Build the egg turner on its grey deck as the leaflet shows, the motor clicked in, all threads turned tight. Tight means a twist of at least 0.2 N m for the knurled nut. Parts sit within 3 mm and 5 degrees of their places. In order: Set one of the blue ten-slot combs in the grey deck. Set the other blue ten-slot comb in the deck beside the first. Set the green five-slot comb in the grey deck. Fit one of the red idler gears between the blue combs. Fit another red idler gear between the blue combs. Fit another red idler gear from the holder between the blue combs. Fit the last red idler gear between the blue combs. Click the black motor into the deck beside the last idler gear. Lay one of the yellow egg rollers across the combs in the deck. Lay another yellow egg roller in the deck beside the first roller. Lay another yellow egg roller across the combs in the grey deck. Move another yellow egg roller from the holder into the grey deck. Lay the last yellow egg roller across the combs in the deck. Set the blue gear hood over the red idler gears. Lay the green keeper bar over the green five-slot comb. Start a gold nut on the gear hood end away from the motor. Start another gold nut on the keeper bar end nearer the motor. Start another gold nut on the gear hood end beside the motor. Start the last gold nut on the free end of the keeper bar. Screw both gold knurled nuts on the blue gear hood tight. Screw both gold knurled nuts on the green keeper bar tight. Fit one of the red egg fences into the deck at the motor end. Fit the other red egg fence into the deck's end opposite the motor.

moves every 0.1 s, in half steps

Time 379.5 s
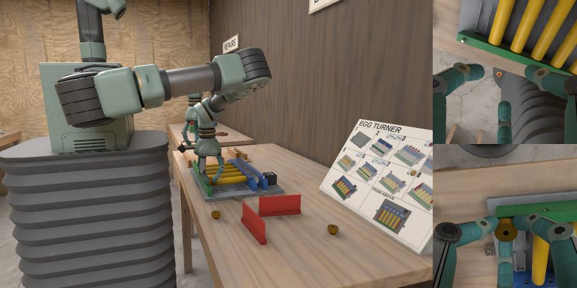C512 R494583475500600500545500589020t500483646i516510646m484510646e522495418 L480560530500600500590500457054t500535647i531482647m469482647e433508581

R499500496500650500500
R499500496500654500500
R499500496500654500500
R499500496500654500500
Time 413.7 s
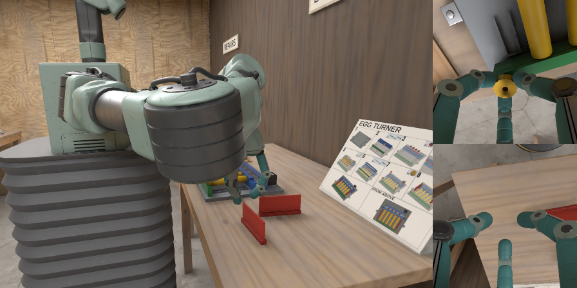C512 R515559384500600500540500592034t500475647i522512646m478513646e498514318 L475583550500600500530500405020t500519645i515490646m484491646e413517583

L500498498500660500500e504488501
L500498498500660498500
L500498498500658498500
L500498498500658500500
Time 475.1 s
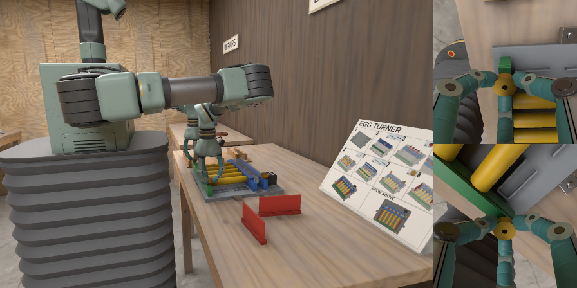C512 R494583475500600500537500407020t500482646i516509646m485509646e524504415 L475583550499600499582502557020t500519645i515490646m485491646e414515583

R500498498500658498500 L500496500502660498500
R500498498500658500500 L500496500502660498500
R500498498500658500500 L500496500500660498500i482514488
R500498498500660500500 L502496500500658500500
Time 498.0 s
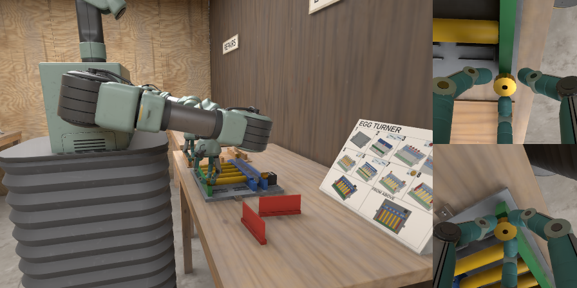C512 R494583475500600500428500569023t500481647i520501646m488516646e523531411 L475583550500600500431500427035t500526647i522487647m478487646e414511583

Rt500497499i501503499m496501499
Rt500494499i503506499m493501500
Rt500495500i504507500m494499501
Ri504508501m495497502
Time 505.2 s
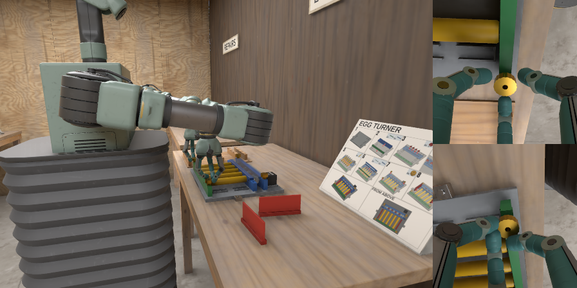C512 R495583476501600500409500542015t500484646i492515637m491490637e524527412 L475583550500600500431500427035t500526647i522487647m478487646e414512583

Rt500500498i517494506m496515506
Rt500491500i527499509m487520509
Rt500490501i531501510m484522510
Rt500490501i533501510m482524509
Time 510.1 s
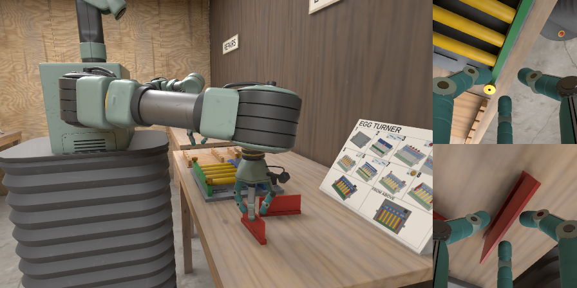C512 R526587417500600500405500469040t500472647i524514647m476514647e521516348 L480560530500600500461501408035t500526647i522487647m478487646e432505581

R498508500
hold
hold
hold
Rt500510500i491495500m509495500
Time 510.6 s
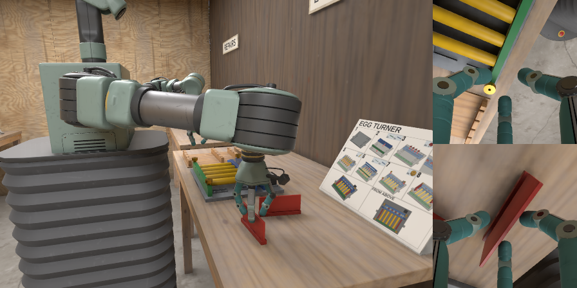C512 R526587417500600500405500469040t500472647i524514647m476514647e521517348 L480560530500600500461501408035t500526647i522487647m478487646e432505581

Rt500512502i492495501m509495501
Rt500512501i491495500m509495500
Rt500515498i492496499m508496499
Rm505497499
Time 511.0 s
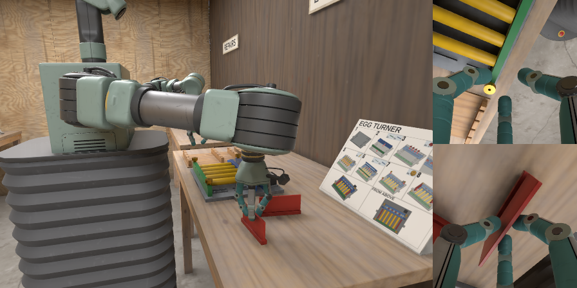C512 R526587417500600500405500469017t500486648i515509647m485509647e521517348 L480560530500600500461501408035t500526647i522487647m478487646e432505581

hold
Rt500507498i497497500m503497499
Rt500509497i497495500m504496499
Rt500511496i496493499m505494498
Rt500513494i495492498m506492497
Rt500514492i495490496m507491496
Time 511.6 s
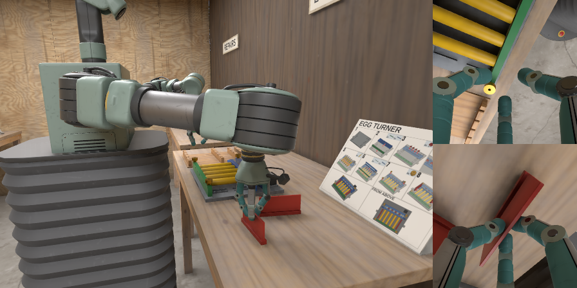C512 R526587417500600500405500469009t500492647i512509648m487508648e521517348 L480560530500600500461501408035t500526647i522487647m478487646e432505581

Rt500514490i495489494m507490494
hold
hold
R498486498
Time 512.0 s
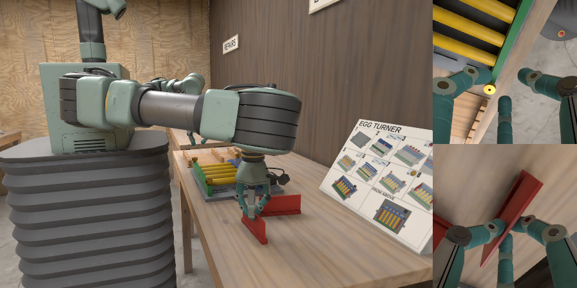C512 R526588417500600500405500469008t500492646i512508647m488508647e521517348 L480560529500600500461501408035t500526647i522487647m478487646e432505581

R498474498
R498454500
R498440502500498500500
R498414513502488498500
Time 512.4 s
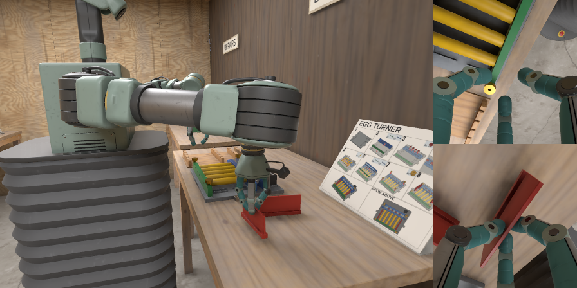C512 R526582418500600500405500469008t500492646i512508647m488508647e521513348 L480560529500600501461501408035t500526647i522487647m478487646e432505581

R498398525501474496500
R497392551505456493500
R496402578506440491500
R493436607508430490500
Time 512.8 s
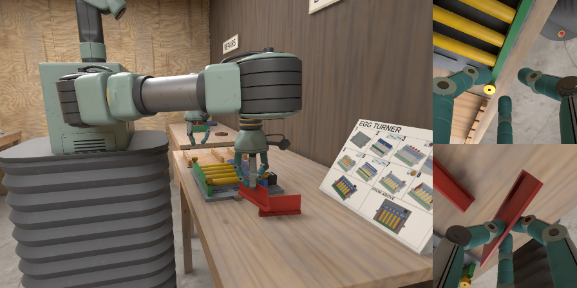C512 R526566424503600503413504450008t500492646i512508647m488508647e523503353 L480560529500600501461501408035t500526647i522487647m478487646e432505581

R490468626510426490500
R488502634513426492500
R486520637515426491500
R480530636515426493500
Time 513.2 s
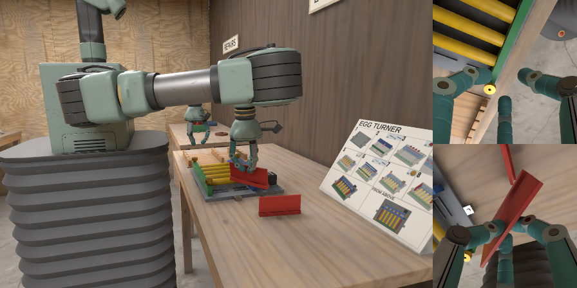C512 R525563446505599511441512420008t500492646i512508647m488508647e527501370 L480560530500600501461501408035t500526647i522487647m478487646e432505581

R474530635515426495500
R465524634516426497500
R457520632516426497500
R453526620516426499500
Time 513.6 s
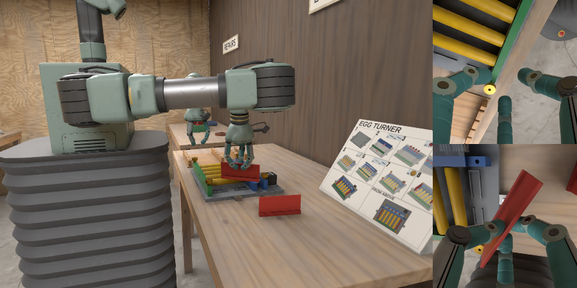C512 R520568468501598520479520404008t500492646i512508647m488508647e529505387 L480560530500600501461501408035t500526647i522487647m478487646e432505581

R453540602516428501500
R469560565514436501500 L498498498
R485568529513446502500
R497554507508464501500
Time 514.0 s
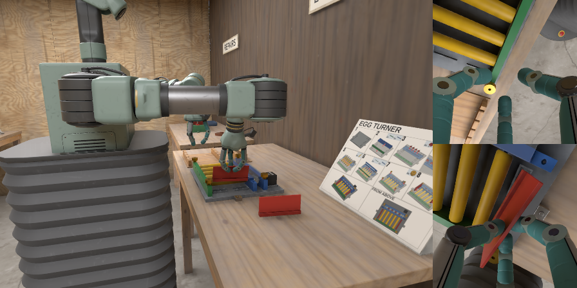C512 R514576482492596526515527405008t500492646i512508647m488508647e528512397 L479560530500600500461501408035t500526647i522487647m478487646e432505581

hold
R499510496
hold
hold
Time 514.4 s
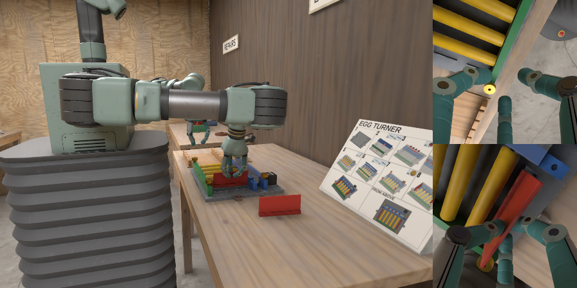C512 R514580482489596527523529407008t500492646i512508647m488508647e528515397 L479560530500600500461501408035t500526647i522487647m478487646e432505581

hold
hold
hold
R499496496
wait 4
R498502500498502500500
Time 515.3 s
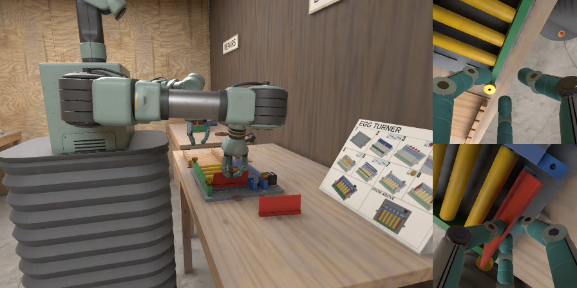C512 R514580481489596527523529407008t500492646i512508647m488508647e528515396 L479560530500600500461501408035t500526647i522487647m478487646e432505581

R498506500494502501500
R498510500
R500510500
R500508498
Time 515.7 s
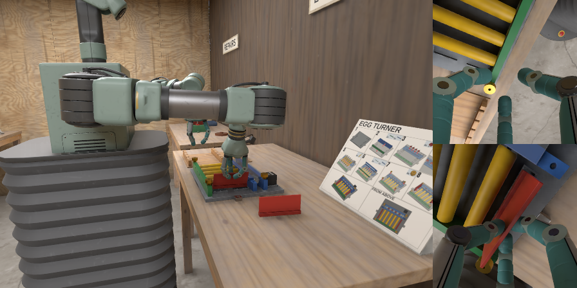C512 R514581482489596525521526406008t500492646i512508647m488508647e528515398 L479560530500600500461501408035t500526647i522487647m478487646e432505581

R498506498
R498504498
R500502498
R502500500
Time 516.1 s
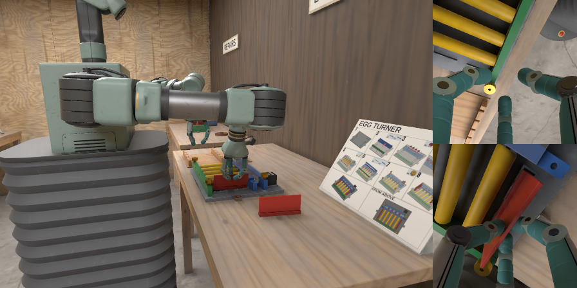C512 R514583482489596524522526406008t500492646i512508647m488508647e528516398 L479560530500600500461501408035t500526647i522487647m478487646e432505581

R504500499502500498500
R500502498501500494500
R495502497503500491500
R495502495499500492500
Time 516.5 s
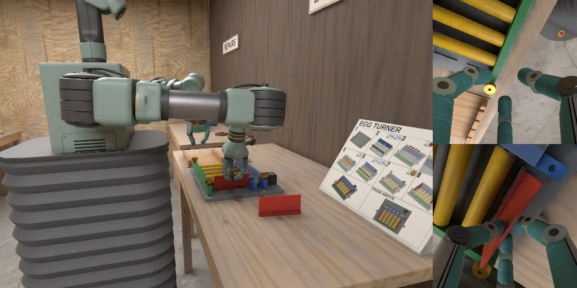C512 R515583482491596525522526406008t500492646i512508647m489508647e528516398 L479560530500600500461501408035t500526647i522487647m478487646e432505581

R495500497493500493500
R494498503482500493500
R494496511474500492500
R493496516468500492500
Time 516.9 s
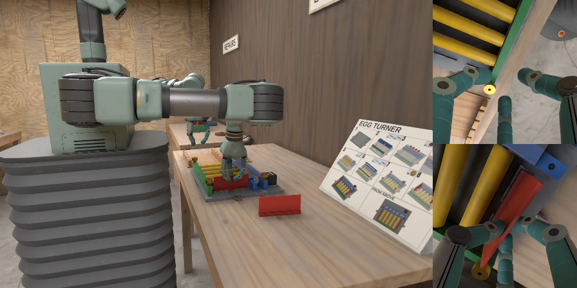C512 R514583482495598518523519405008t500492646i512508647m489508646e528513403 L480560530500600501461501408035t500526647i522487647m478487646e432505581

R493498518466500490500
R493500516468500492500
R494502513474500492500
R495502507
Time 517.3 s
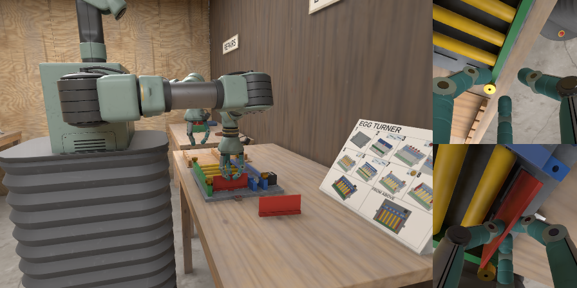C512 R514584484499600500524500403008t500492646i512508647m489508647e524508417 L479560530500600500461501408035t500526647i522487647m478487646e432505581

R496504503
hold
hold
hold
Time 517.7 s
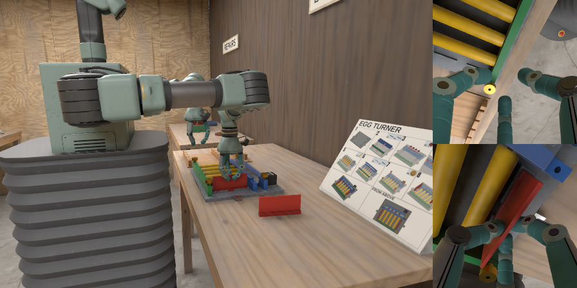C512 R513584485500600497524497403008t500492646i512508647m489508646e523507420 L479560530500600500461501408035t500526647i522487647m478487646e432505581

hold
hold
Rt500501500i500499500m500499500
Ri500499500
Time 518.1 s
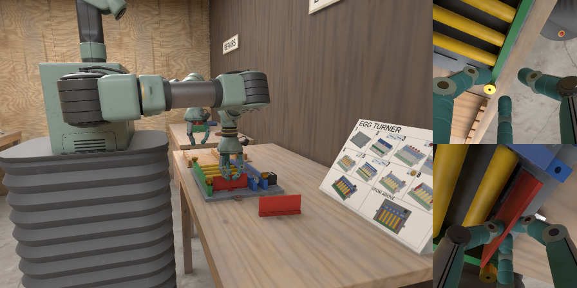C512 R513584485500600497524497403008t500492646i512508647m488508647e523507420 L479560530500600500461501408035t500526647i522487647m478487646e432505581

Rt500499500i501500500m499500500
Rt500499499i502501500m498501500
Rt500497499i503501500m497501500
Rt500496500i504502500m496502500
R500500498t500487500i509504500m491504500
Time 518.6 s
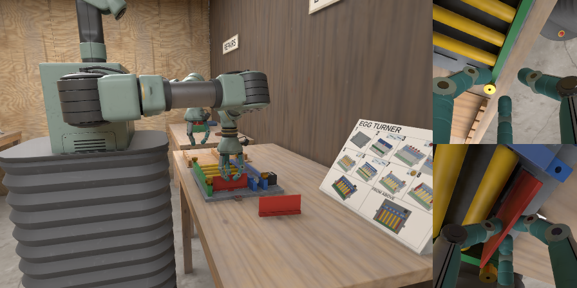C512 R513584485500600497524497403015t500488646i515509647m486510647e523507420 L479560530500600500461501408035t500526647i522487647m478487646e432505581

Rt500489501i506503500m493503500
Ri503501500m496501500
hold
hold
hold
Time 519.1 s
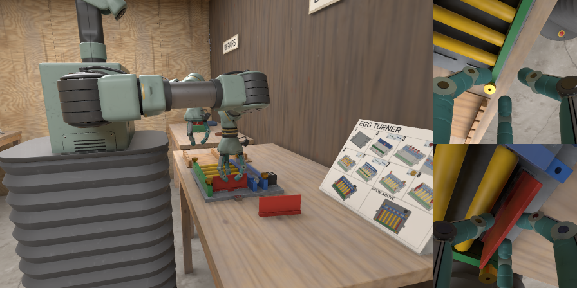C512 R514585485500600497524497403030t500477647i520512647m480512647e523507420 L479560530500600500461501408035t500526647i522487647m478487646e432505581

R498480498 L506488487t500502500i502499500m498499500
R499460492500502500500 L518478474
R499442472500506500500 L539478448500494500500
R502436443500512500500 L558488427500488500500
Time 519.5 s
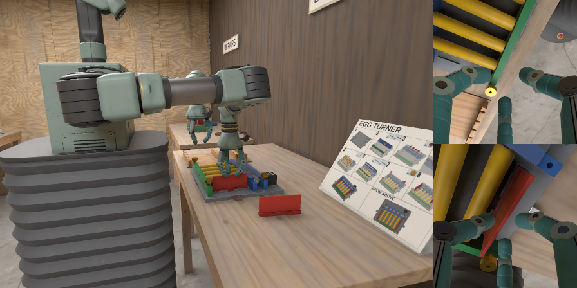C512 R513579483500600497522497402030t500477647i520512647m480512647e523504418 L483557525500600500462500407039t500528647i524486647m476486646e437503579

R502442408502522500500 L574504405500484500500i501500500
R503452384502530500500 L584514393500482500500
R502462365500536500500 L589520386500480500500
R501466362500538502500 L589522384500480500500
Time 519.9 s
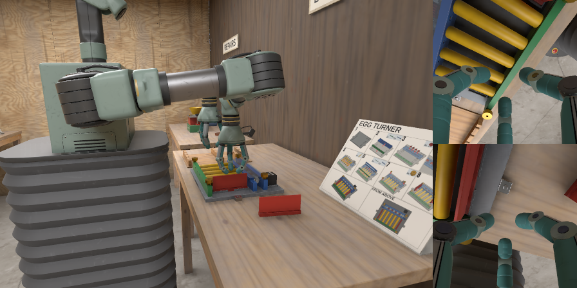C512 R514571465500600498506498400030t500477647i520512647m480512647e527498402 L497559509500600500472500404040t500528647i524486647m476486646e459504570

R499468360500538502500 L589522384500480498500
R499470360500538500500 L589522384500480498500
R501470360500538500500 L589524384500480498500
R501472360500538500500 L591524386500480498500
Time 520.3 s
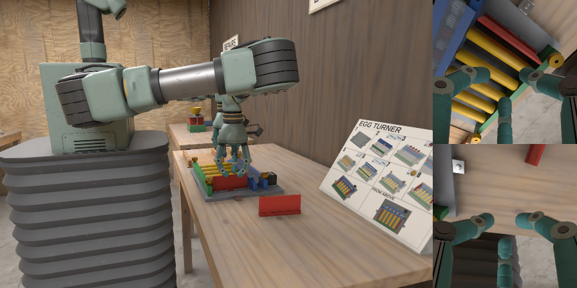C512 R514566443500600499484499401030t500477647i520512647m480512647e528495379 L512563490500600501483500401040t500528647i524486647m476486646e478507555

R501472362502538500500 L589524386500480498500e589526386
R501472362500538500500 L589524386500480498500e582526380
R501470362500540500500e451498352 L589522386500480498500e573524377
R499470362500540500500 L590524388500480498500
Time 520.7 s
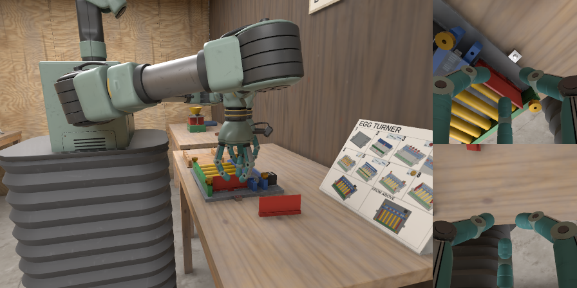C512 R515562420500600500463500407030t500477647i520512647m480512647e522493354 L527567472500600501495501400040t500528647i524486647m476486646e492511536

R499472362500538500500 L590526388500480498500
R499472362500538500500 L590524388500480498500
R500474364500538500500 L588526391500478498500
R501480368500536500500 L585530395500480498500
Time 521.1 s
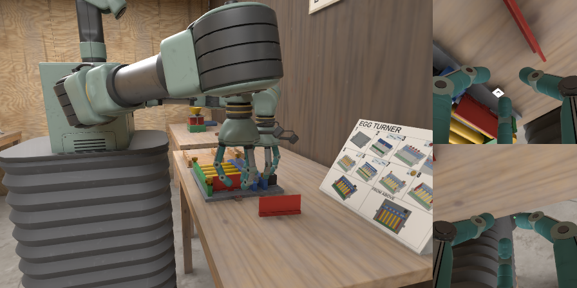C512 R515558398500600501444500417030t500477647i520512647m480512647e509494331 L541572454499600501506501400040t500528647i524486647m476486646e501513514

R500498388500528500500 L570540412500484498500
R499514413500518500500 L553546434
R497518450498510500500 L530536462
L514520485500498498500
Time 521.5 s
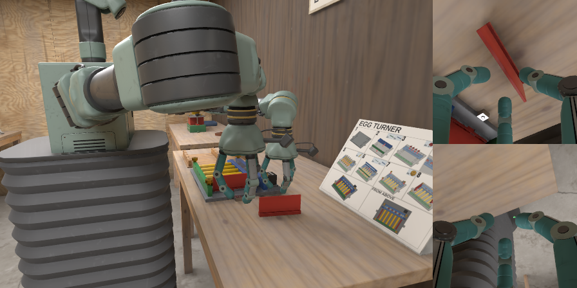C512 R515559384500600501435500424030t500477647i520512647m480512647e496498317 L550579442499600501512501401040t500528647i524486647m476486646e503517495

R497502494
hold
L498498500
hold
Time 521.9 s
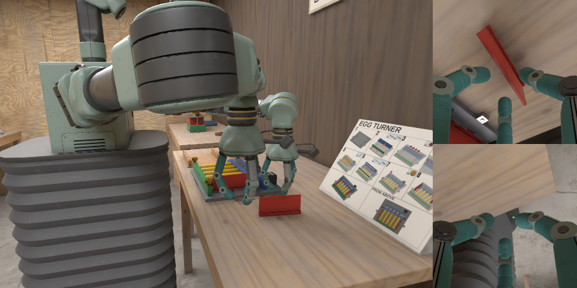C512 R515559383500600500435500424030t500477647i520512647m480512647e496498316 L550579443500600501512501401040t500528647i524486647m476486646e503517494

hold
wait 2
R497498507 L496498503
hold
L496498503
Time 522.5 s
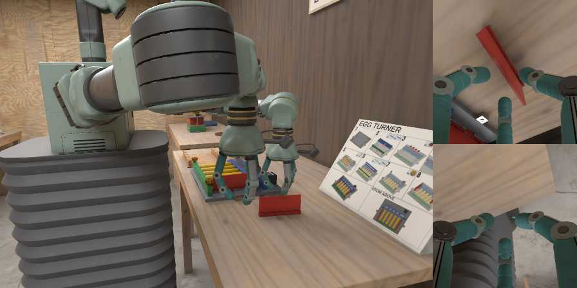C512 R515559384500600500435500424030t500477647i520512647m480512647e496498317 L550579442500600501512501401040t500528647i524486647m476486646e503517495

hold
hold
L496508503
L494520503498500500500
L494534503e496534501
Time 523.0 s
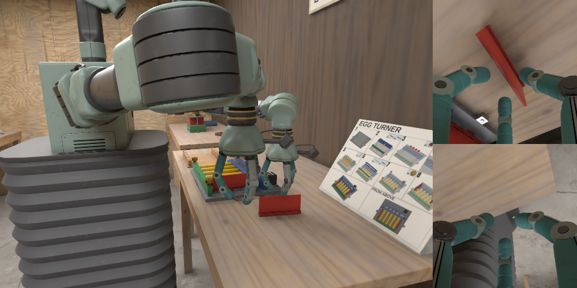C512 R515559384500600500435500424030t500477647i520512647m480512647e496498317 L550580443500600501512501401040t500528647i524486647m476486646e503518495

L494540503
L496536503
L496528503
hold
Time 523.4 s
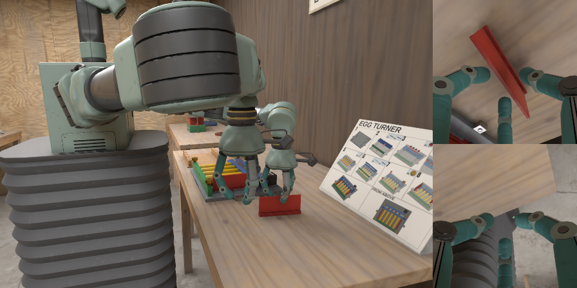C512 R515560384499600500435500424030t500477647i520512647m480512647e496498317 L550586443500600500512500401040t500528647i524486647m476486646e502523495

L498508500
hold
hold
hold
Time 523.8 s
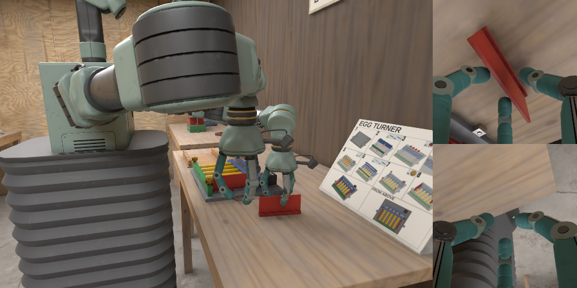C512 R515559384500600500435500424030t500477647i520512647m480512647e496498317 L550587443500600500512500401040t500528647i524486647m476486646e502524495

hold
Lt500488502i492505501m508504502
hold
Lt500487500i491505500m509505500
Lt500486497i492505499m508505499
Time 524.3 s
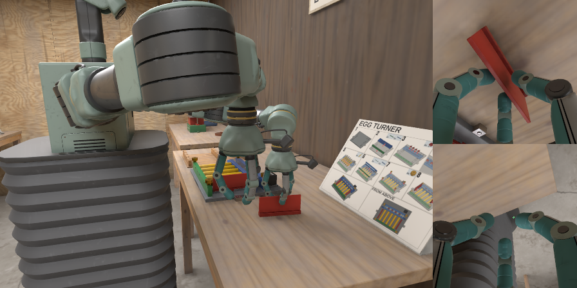C512 R515559384500600500435500424030t500477647i520512647m480512647e496498317 L550588443500600500512500401022t500516648i517490648m483490648e502524495

Lt500490497
hold
Lt500493498i496503499m504503499
Lt500491496i494504497m505505497
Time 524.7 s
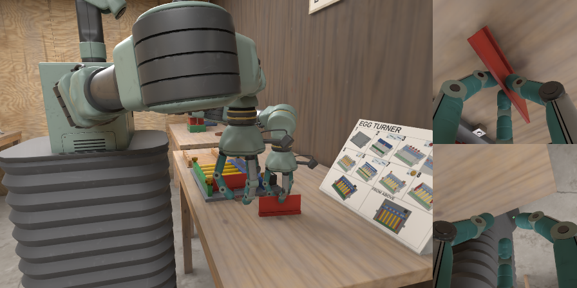C512 R515559384500600500435500424030t500477647i520512647m480512647e496498317 L550587443500600500512500401011t500509647i513492648m487491648e502524495

Lt500488495i493505497m506506496
Lt500487494i492507496m507508495
Lt500486492i493509495m507510494
Li494512494m507511493
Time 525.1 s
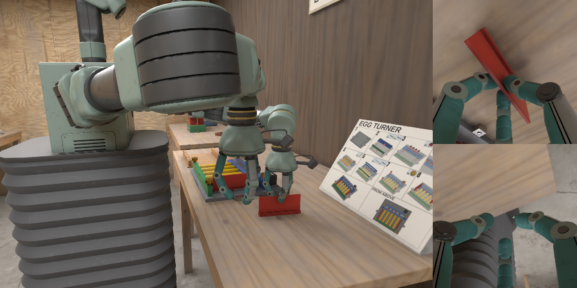C512 R515559384500600500435500424030t500477647i520512647m480512647e496498317 L550588443500600500512500401008t500507647i511491647m488491647e502524495

hold
hold
L496488503
L496478503
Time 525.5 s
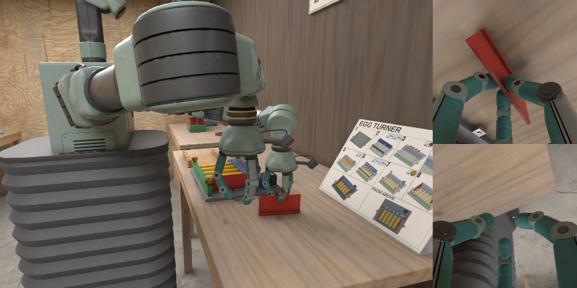C512 R515559384500600500435500424030t500477647i520512647m480512647e496498317 L550587443500600500512500401007t500507646i511492646m489492646e502524495

L495464505
L494454509498500500500
L488442523496500499500
L481436540494498499500
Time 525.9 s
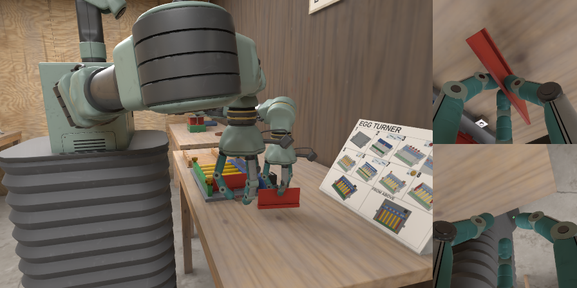C512 R515560384500600500435500424030t500477647i520512647m480512647e496498317 L549581444500600499512499401007t500507646i511492646m489492646e503520497

L472434558
L466442569494496501500
L471460554
L481478532
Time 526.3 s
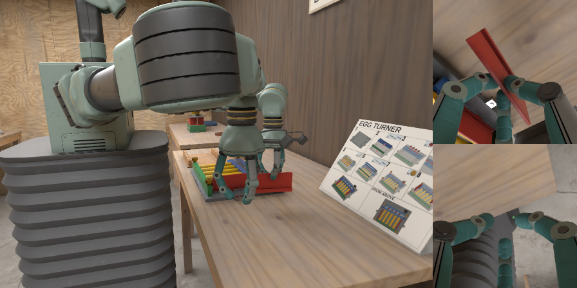C512 R515559384500600500435500424030t500477647i520512647m480512647e496498317 L545572453500600496514496401007t500507646i511492646m489492646e501515511

hold
hold
hold
hold
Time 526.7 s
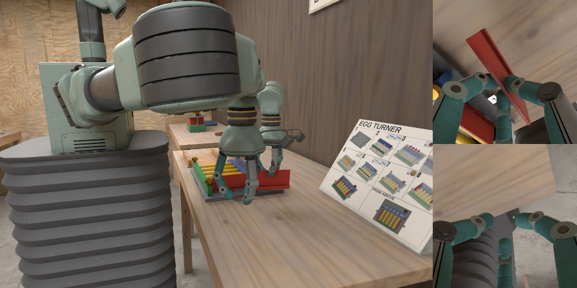C512 R515560384499600500435500424030t500477647i520512647m480512647e496498317 L544571454500600496514496401007t500507646i511492646m489492646e501514512

L483486531498500500500
L466474561496498499500
L448464595494498499500e461500613
L435460613492496499500e448500629
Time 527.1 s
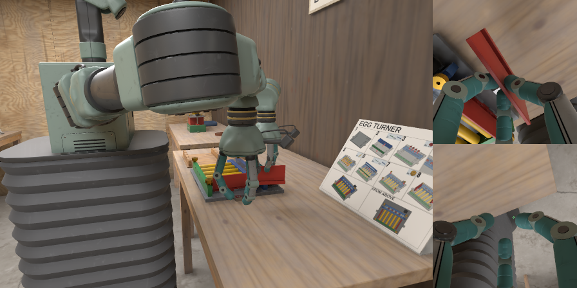C512 R515560384499600500435500424030t500477647i520512647m480512647e496498317 L541568462500600494515494401007t500507646i511492646m489492646e498514522

L427460623492496499500
L423460624490496500500
L420462622490496502500
L420466622492496501500
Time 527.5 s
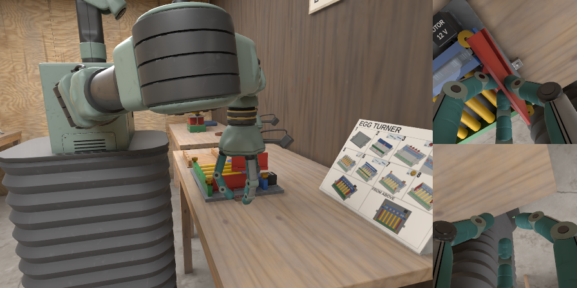C512 R515559384499600500435500424030t500477647i520512647m480512647e496498317 L529562481501599489517489402007t500507646i511492646m489492646e487513544

L418470622492496501500
L419474624492496501500
L421480626492496499500
L423486628492498499500
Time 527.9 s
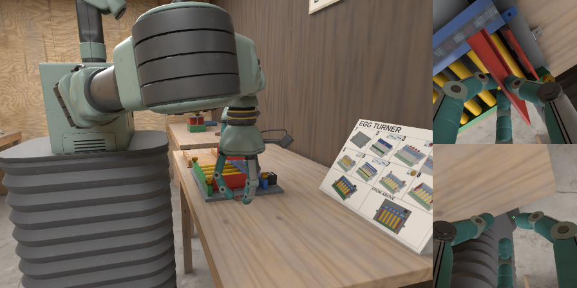C512 R515559384500600500435500424030t500477647i520512647m480512647e496498317 L517557501501599484519484403007t500507646i511492646m489492646e470512562

L426494629492498499500
L430502630492496501500
L436514631492496499500
L443526632492496499500
